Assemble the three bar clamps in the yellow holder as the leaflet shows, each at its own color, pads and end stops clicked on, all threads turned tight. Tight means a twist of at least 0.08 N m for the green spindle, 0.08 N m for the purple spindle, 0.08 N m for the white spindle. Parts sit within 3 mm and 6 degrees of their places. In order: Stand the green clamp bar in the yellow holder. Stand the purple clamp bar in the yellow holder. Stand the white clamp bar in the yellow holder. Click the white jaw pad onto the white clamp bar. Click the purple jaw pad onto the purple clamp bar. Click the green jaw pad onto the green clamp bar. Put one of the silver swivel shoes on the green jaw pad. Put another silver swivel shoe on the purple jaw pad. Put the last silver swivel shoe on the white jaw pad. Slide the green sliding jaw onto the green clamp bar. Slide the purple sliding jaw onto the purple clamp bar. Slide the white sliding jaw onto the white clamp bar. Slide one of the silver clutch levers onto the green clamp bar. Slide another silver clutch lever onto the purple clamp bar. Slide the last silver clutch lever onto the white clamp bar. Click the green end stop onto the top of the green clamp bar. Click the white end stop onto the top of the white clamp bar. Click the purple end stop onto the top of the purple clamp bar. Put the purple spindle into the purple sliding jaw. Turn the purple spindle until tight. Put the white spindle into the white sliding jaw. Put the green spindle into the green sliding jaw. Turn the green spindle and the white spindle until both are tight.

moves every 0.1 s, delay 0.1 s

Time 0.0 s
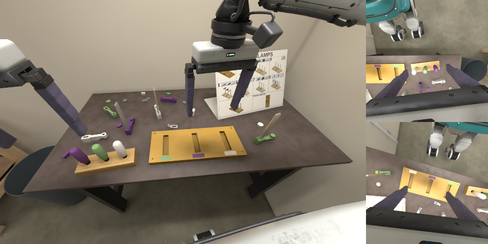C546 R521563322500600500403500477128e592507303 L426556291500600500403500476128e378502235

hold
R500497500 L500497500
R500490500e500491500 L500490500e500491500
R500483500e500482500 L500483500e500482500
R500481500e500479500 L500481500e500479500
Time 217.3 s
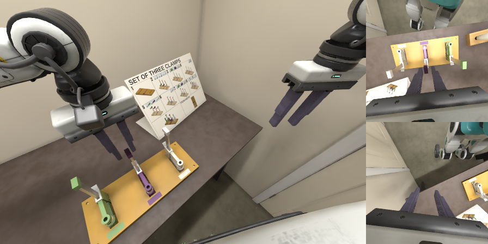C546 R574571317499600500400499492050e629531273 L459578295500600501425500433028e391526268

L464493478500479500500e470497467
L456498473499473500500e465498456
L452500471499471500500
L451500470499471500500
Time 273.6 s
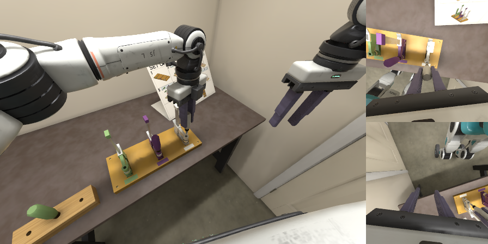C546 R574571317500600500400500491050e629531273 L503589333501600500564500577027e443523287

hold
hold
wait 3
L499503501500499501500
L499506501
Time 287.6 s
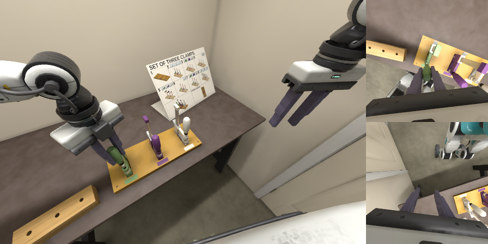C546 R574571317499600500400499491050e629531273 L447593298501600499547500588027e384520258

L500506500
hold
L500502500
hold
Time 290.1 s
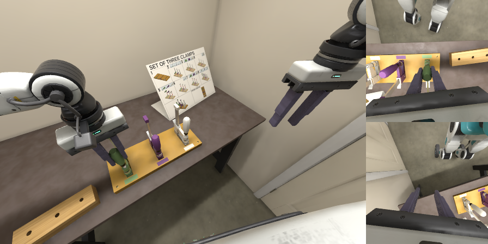C546 R574571317499600500400499491050e629531273 L448595299499600502417500444027e383529260

L500501500499554500500e500502500
L500501500499554500500
L500502500499553500500
L500502500499551500500
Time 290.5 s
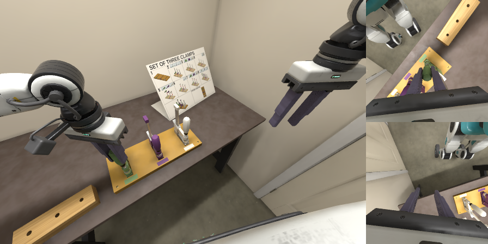C546 R574571317499600500400499491050e629531273 L448595299500600502403499524027e383530260

L500502500499541499500
L500501499500529499500
L500501499500515500500e498498498
hold
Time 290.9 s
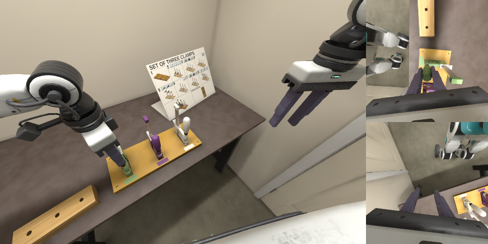C546 R574571317500600500400499491050e629531273 L448596299501600502430499571027e383532260

hold
L500501500
L500501500499500499512
hold
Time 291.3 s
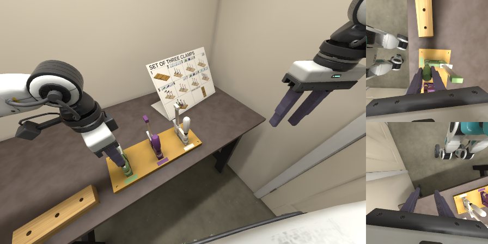C546 R574571317499600500400499492050e629531273 L448595299500600501431499572027e383531260

hold
hold
R499500500 L500500500500497500500
R491498502500498500500 L500500500500484500500
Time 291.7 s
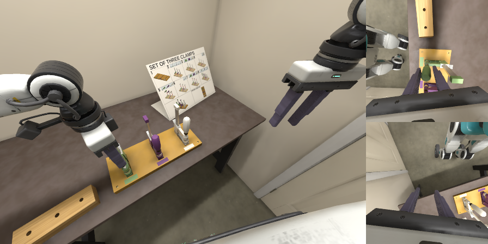C546 R574571317500600500400500491050e629530273 L448596299501600501430500572039e382531260

R481498505500495500500 L500500500500468500500
R467500508500491500500 L500500500500455500500
R456502511500488500500 L500500500500447500500
R448504514500486500500 L500500500500444500500e502493501
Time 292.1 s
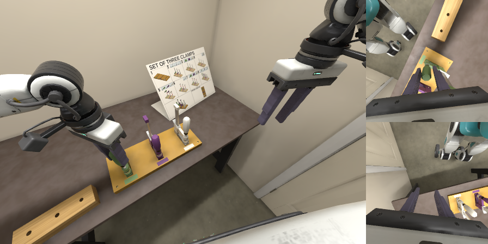C546 R563571319500600500402500481050e625528280 L448596299500600501403500525039e383531260

R444506514500486500500 L500500500500443500500
R443507514500485500500e461489537 L500500500500443500500
R443507514501485501500e458490533 L500500500500444499500
R443506514501485501500e456493530 L500500500500444499500
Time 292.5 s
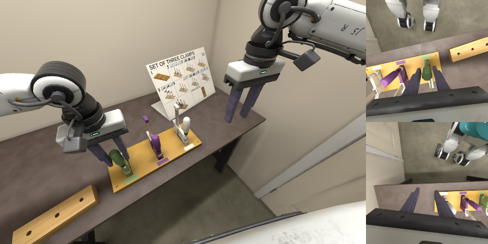C546 R542573324501600499407500462050e609523297 L448596298499600501413500451039e383529260

R443507514501485501500 L500500499500443500500
R444510515501485501500 L500499500500443500500
R447513514500486501500 L500499500500444499500
R458517511500489501500 L500500500500444499500e499495498
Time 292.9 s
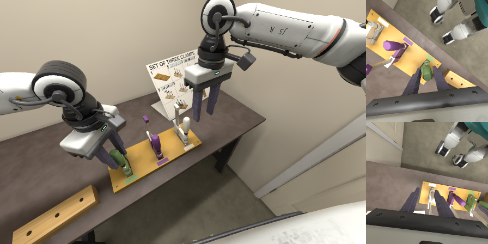C546 R516577330500600500418500442050e587521310 L448596298499600500481500402039e384528260

R470522508501492501500 L501500500500443500500
R485528505 L501500500500443500500
R496531502501499501500 L500500500500444500500
R500526501 L500500500500444500500e499494498
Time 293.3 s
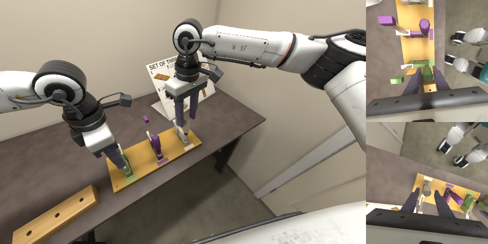C546 R502587334500600499426500433050e574526314 L448596298499600500563500422039e384526260

R501519501 L501500500500444500500
R501511500 L501500500500443500500
L500500500500443500500
L499500500500444500500
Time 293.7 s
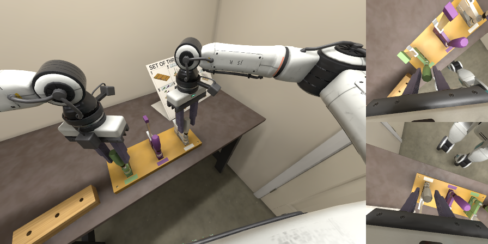C546 R502596334500600500426500432050e575530315 L448596298500600499600500509039e384524260

L500500500500444500500e501493499
L500500501500443500500
L500499501500443501500
L500499500500444501500
